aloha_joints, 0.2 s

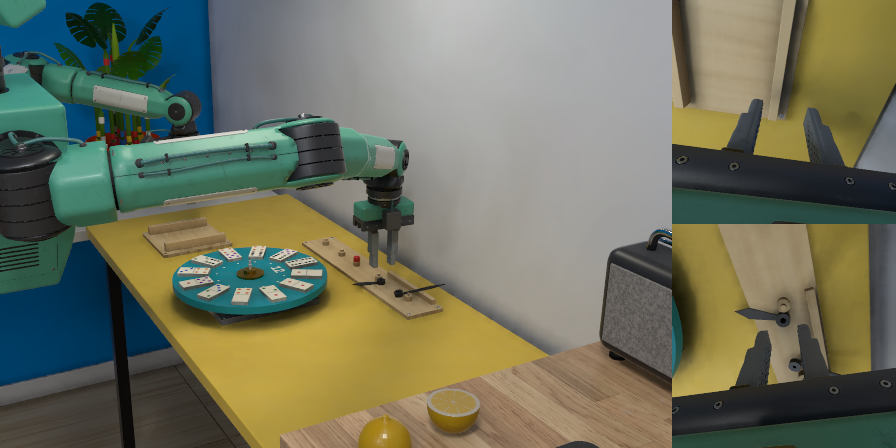R joints 95 13 -112 59 -74 74 -42, 741 -91 822, 0 1 -100, 100 -8 0, 27. L joints 98 72 -107 110 89 -81 37, 513 418 844, 0 0 -100, 2 100 0, 42. Torso joints 542. Base. Camera -94 -1458 1461, 44 83 -33, 88 -47 0
[1.713, 1.261, -1.866, 1.928, 1.555, -1.407, 0.646, 0.38, 1.655, 0.230, -1.962, 1.036, -1.299, 1.292, -0.740, 0.25, 0.542, 0.000, 0.000, 0.000]

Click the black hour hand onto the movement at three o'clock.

[1.712, 1.260, -1.866, 1.927, 1.555, -1.406, 0.646, 0.38, 1.642, 0.224, -1.990, 1.039, -1.306, 1.255, -0.687, 0.25, 0.542, 0.000, 0.000, 0.000]
